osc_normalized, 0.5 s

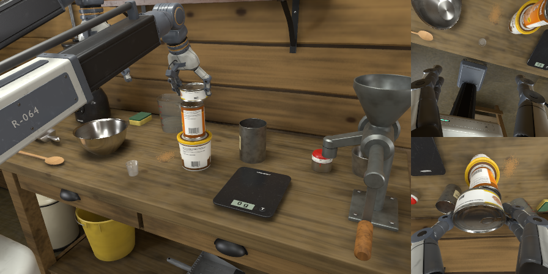R 783 -173 266, 42 0 -91, -1 100 0, 78, tips 0 -49 146, 12 46 147, -12 45 147. L 595 2 342, 0 0 -100, 21 -98 0, 126, tips 0 75 145, 12 -74 147, -12 -74 147. Camera -51 -664 536, 80 44 -41, 46 -89 -5

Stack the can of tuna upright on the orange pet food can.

[0.011, 0.073, -0.010, 0.005, -0.006, 0.001, 0.00, 0.000, 0.000, 0.000, 0.000, 0.000, 0.000, 0.000, 0.000, 0.000, -0.003, 0.001, -0.002, 0.000, 0.000, 0.000, -1.00, 0.000, 0.000, 0.000, 0.000, 0.000, 0.000, 0.000, 0.000, 0.000]
